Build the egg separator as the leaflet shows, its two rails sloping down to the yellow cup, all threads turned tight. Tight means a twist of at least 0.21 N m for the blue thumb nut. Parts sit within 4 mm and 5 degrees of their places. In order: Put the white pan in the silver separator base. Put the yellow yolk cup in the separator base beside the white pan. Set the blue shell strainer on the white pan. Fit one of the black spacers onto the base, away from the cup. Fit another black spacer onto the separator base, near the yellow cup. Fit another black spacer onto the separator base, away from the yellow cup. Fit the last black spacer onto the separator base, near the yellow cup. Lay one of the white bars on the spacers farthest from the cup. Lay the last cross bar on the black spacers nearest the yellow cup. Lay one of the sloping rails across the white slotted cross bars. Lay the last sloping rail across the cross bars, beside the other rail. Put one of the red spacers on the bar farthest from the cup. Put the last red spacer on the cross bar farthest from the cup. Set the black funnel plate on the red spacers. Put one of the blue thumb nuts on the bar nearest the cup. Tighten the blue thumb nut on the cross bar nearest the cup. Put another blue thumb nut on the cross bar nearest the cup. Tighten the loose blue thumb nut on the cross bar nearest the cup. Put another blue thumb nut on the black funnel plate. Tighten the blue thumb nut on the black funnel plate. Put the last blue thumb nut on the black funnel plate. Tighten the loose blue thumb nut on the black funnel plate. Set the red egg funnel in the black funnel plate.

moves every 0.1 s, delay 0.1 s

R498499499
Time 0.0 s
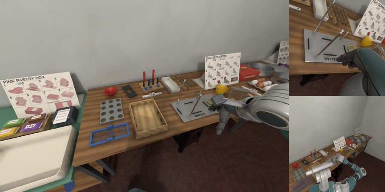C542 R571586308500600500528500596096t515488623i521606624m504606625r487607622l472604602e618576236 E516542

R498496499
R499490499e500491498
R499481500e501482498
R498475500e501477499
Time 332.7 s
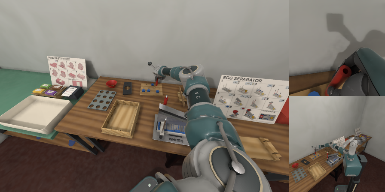C546 R527637440476594525568498573005t515531624i516560625m507544568r490540560l479540555e550561337 E465545

R500483497
R498469494m500500497r500501499l500501498
R494456489
R489450482
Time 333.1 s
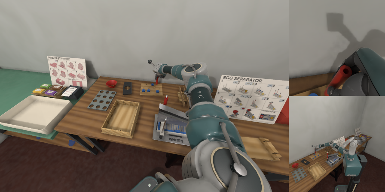C546 R526631439476594525568498573006t515531624i516560625m507544565r490540558l478541553e552558336 E465545

R482452474i501492498r500501499
R478457469t502510497i502490497m500501500l500501499
R477458467499500500500t502512497i502488497r500501499e513480493
R477458467t502514496i502487496r499501499e510480493
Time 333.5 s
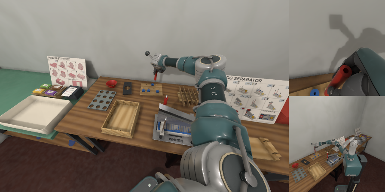C546 R520612431477594526568497573005t515531624i516560625m507544563r490541557l478541551e561548333 E465545

R477457467t502515495i502485495m500500499
R476457467t502516495i503483494r500501499
R476457467r500501499
R476458467499499500500
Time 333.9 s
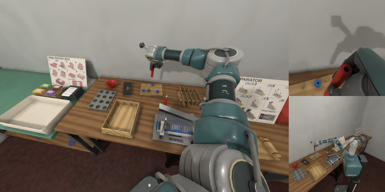C546 R511595419477594526568497573004t516533624i516559626m507545563r490542556l478542551e566541330 E465545

R476457467
R476458466
R475459465
R473464463
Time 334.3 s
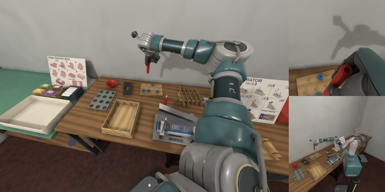C546 R502578406477594525568497573004t516532624i517559626m507545562r490543556l478542551e566535328 E465545

R470470460e489482499
R467480456499499500500e487483500
R465488453e485485501
R465495452e482488503
